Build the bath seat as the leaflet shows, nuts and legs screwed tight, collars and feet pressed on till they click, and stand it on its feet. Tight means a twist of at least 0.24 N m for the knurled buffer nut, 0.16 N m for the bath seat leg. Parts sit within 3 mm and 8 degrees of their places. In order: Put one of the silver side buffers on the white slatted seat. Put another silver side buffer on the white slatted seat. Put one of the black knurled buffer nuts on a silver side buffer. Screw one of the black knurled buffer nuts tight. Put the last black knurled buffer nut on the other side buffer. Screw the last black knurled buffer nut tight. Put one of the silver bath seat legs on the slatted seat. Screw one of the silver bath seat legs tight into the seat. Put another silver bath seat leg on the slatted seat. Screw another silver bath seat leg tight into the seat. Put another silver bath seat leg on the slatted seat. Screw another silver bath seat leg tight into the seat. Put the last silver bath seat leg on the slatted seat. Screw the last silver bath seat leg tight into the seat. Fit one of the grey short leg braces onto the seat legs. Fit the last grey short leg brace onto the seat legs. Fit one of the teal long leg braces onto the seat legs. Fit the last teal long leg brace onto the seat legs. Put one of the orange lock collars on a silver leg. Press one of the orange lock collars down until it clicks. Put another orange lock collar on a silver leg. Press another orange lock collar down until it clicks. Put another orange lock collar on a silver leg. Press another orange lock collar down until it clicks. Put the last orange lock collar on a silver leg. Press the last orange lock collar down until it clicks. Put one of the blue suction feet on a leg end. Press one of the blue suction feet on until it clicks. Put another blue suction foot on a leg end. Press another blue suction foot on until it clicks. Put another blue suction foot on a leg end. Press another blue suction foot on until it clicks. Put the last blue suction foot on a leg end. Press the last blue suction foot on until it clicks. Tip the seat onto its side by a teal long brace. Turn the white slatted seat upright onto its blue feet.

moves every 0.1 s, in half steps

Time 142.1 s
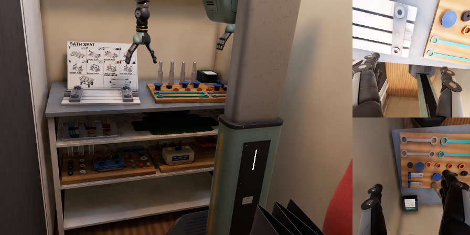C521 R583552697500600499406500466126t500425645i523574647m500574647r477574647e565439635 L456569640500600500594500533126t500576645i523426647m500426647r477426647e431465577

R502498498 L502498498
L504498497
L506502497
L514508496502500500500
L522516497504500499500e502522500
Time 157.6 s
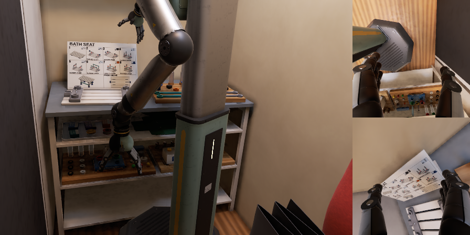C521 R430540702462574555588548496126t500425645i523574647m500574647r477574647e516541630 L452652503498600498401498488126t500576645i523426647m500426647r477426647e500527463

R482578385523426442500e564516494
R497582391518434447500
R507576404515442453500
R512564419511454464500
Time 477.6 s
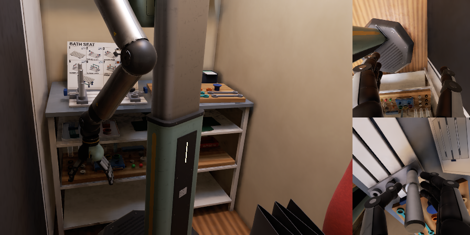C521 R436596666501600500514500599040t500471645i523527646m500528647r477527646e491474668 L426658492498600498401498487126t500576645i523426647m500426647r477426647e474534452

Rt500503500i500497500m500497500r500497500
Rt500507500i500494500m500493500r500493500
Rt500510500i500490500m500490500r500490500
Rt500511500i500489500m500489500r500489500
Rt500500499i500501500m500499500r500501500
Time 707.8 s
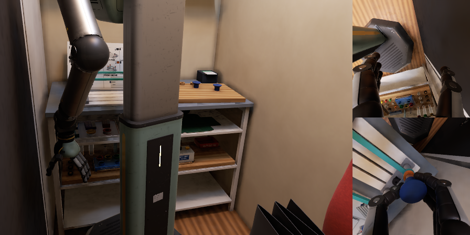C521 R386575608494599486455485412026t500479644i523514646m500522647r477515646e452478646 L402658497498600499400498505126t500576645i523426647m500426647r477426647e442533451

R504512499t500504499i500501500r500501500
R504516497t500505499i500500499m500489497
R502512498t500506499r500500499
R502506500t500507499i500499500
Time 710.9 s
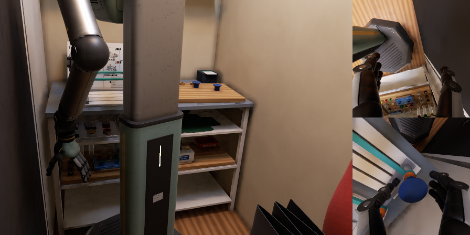C521 R386578608495599487455486412078t500451645i523547647m500548647r477547647e452480645 L402658497498600498400498505126t500576645i523426647m500426647r477426647e442533451

R502506498506500499500
R502510498506500497500
R502510498506500497500
R502510498506500497500
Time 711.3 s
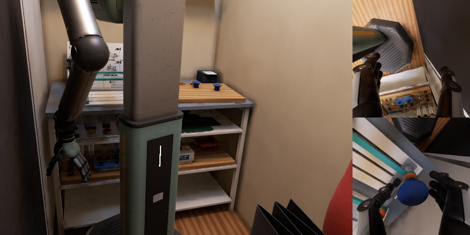C521 R386581608496600491455490411079t500451645i523547647m500548647r477547647e450480644 L402658497498600499400498505126t500576645i523426647m500426647r477426647e442533451

R502508498508500497500
R502508498508500497500
R502510498506500499500
R502510498506500499500
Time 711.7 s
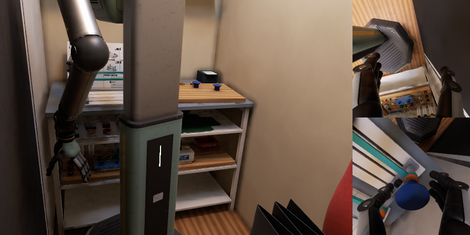C521 R386583608498600496454495411079t500451645i523547647m500548647r477547647e447481642 L402658497498600499400498505126t500576645i523426647m500426647r477426647e442533451

R502510498506500497500
R502508498506500497500
R502508498
R502510498502500500500
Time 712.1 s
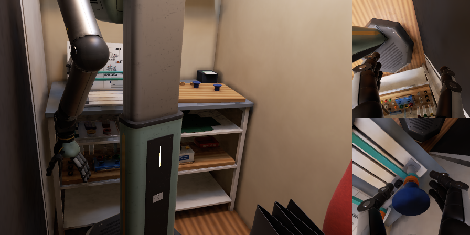C521 R386585607500600499454499411079t500451645i523547647m500548647r477547647e444482639 L402658497498600499400498505126t500576645i523426647m500426647r477426647e442533451

R502512500
R504512499
R504510499
R502508500
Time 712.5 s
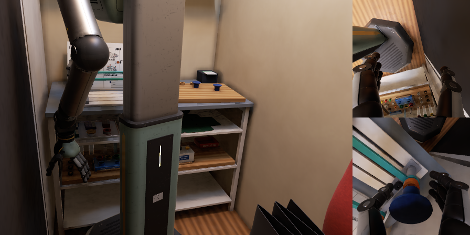C521 R386588607500600500454500411079t500451645i523547647m500548647r477547647e444484639 L402658497498600499400498505126t500576645i523426647m500426647r477426647e442533451

R502508500
R502510500
R502510500
R502510498
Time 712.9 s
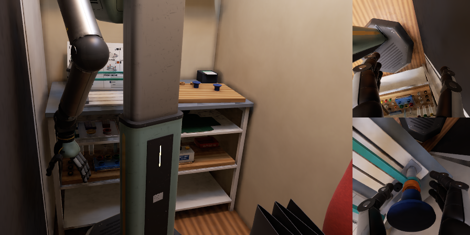C521 R386590607500600500454500411079t500451645i523547647m500548647r477547647e444485638 L402658497498600499400498505126t500576645i523426647m500426647r477426647e442533451

R502510498
R502510500
R502510500
R502510500
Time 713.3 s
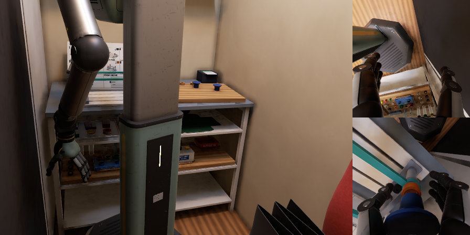C521 R386593607500600500454500411079t500451645i523547647m500548647r477547647e443487638 L402658497498600499400498505126t500576645i523426647m500426647r477426647e442533451

R504510497
R504514497
R504518497
R504520497
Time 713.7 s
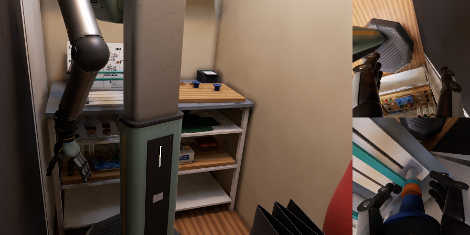C521 R386594608500600500454500411079t500451645i523547647m500548647r477547647e443487638 L402658497498600499400498505126t500576645i523426647m500426647r477426647e442533451

R504524497t500499499m500500499
R504528497m500499499
R500500500
R502498498
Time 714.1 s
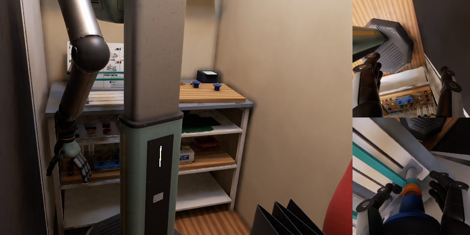C521 R386593608500600500454500411079t500450644i523547647m500547646r477547647e443487638 L402658497498600499400498505126t500576645i523426647m500426647r477426647e442533451

R502504498
hold
Rt500500501
Rm500500501
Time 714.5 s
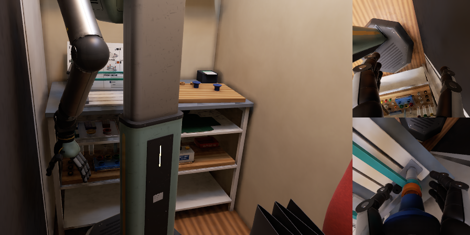C521 R386593608500600500454500411079t500450644i523547647m500547646r477547647e443487638 L402658497498600499400498505126t500576645i523426647m500426647r477426647e442533451

R504498497t500499501i500502500m500502501r500502500
R503476495t500498501m500503501
R501450496i500502500
R502420500t500499500
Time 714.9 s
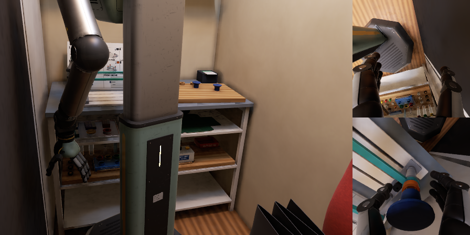C521 R386588607500600500454500411084t500448645i523549647m500550647r477549647e444485639 L402658497498600498400498505126t500576645i523426647m500426647r477426647e442533451

R504402499e500426512
R505396503e497394507 Le500500502
R518404511500500498500t500501500e509398509
R547430529
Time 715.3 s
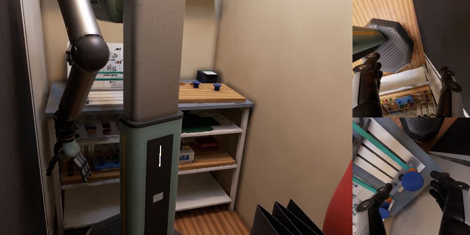C521 R387567608500600500454500411084t500448645i523549647m500550647r477549647e445465642 L402658497498600499400498505126t500576645i523426647m500426647r477426647e442533451

R574456547e567448538
R588476557500502500500e579454540
R590488557e585472540
R592494557e593486538
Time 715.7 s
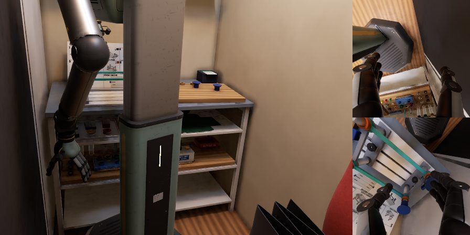C521 R404561620500600500454500411083t500449645i523549647m500550647r477549647e462456651 L402658497498600498400498505126t500576645i523426647m500426647r477426647e442533451

R592498557500502498500e599492535
R587500555e593496526
R590502557e601504523
R592506557e602514517
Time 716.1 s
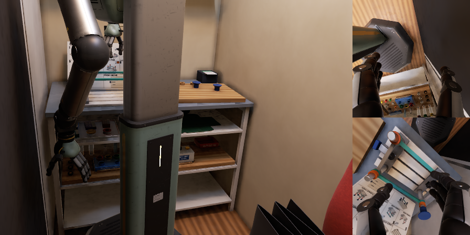C521 R424561633500600500453500412083t500449645i523549647m500550647r477549647e484455657 L402658497498600498400498505126t500576645i523426647m500426647r477426647e442533451

R590510557e603512510
R585516554500502500500
R576522547
R554528532
